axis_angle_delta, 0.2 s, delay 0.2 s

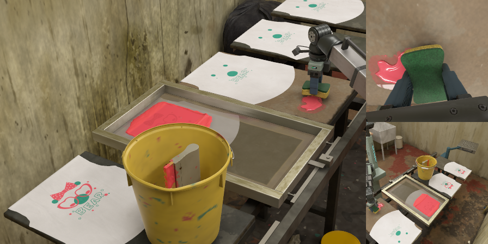R 652 -351 41, 0 0 -100, 15 -99 0, 51. Camera 1 1410 1091, 50 -68 -54, -83 -56 -6

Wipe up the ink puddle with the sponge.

position: -0.4 2.6 -1.8; rotation: -0.01 0.00 -1.00 8.6; gripper: 4.8
